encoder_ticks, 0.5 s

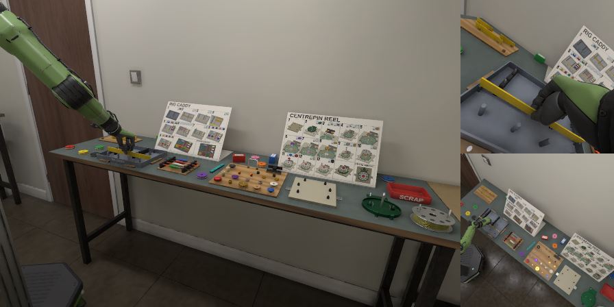R joints -30 45 97 -37 66, 338 -459 42, 8 -5 -100, 84 -54 9, 0, tips 15 39 124, 24 52 125, 7 54 125, -10 43 56. Torso joints 846. Base. Camera -923 -806 455, 94 -14 -32, -14 -99 3
1712,2559,3148,1622,2798,0,15,39,124,24,52,125,7,54,125,-10,43,56,846,0,0,2048

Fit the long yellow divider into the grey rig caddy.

1719,2547,3134,1631,2785,0,17,51,121,22,46,123,6,48,122,-10,43,56,846,0,0,2048
